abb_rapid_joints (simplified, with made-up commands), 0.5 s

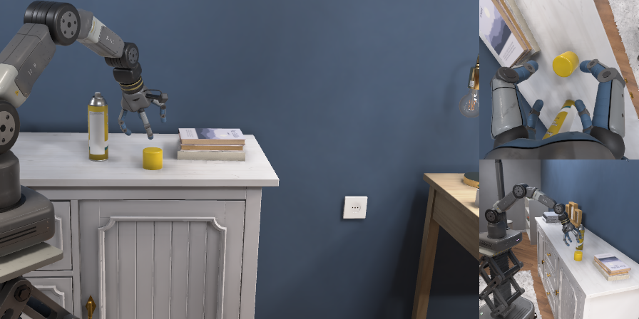R joints -13 44 74 -2 35 -132, 584 128 1015, 46 9 -88, -75 57 -33, 84, tips 0 -49 123, 48 0 123, 0 49 123, -49 0 123. Torso joints 261. Camera -658 -1117 1462, 77 57 -29, 61 -79 5
MoveAbsJ [-13.2,43.7,73.6,-1.9,34.9,-131.8], v10, fine, tool0;
g_MoveTo 83.8;
Set_thumb [0.0,-48.5,123.2];
Set_index [48.2,0.0,123.3];
Set_middle [0.0,48.6,122.9];
Set_ring [-49.0,0.0,123.3];
Set_torso [261.2];

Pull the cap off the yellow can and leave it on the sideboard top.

MoveAbsJ [-13.3,35.2,80.5,-2.0,36.6,-131.7], v100, fine, tool0;
g_MoveTo 84.1;
Set_thumb [0.0,-47.9,123.2];
Set_index [48.9,0.0,123.3];
Set_middle [0.0,49.0,122.7];
Set_ring [-49.4,0.0,123.3];
